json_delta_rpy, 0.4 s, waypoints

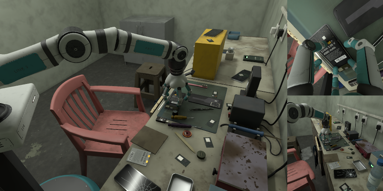R 806 62 28, 3 5 -100, -69 -72 -6, 81, tips 0 -48 148, 48 -15 147, 28 41 149, -27 40 149, -48 -15 147. Camera 467 -590 560, 21 79 -57, 95 -30 -6

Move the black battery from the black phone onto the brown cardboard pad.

{"arm": {"position": {"x": 0.2, "y": 0.2, "z": 0.1}, "thumb": {"thumb_x": 0.0, "thumb_y": -1.4, "thumb_z": -1.8}, "index": {"index_x": 2.9, "index_y": -1.5, "index_z": 0.0}, "middle": {"middle_x": 0.5, "middle_y": -1.5, "middle_z": -1.8}, "ring": {"ring_x": -1.5, "ring_y": -0.5, "ring_z": -1.7}, "little": {"little_x": -2.9, "little_y": -1.5, "little_z": 0.0}}}
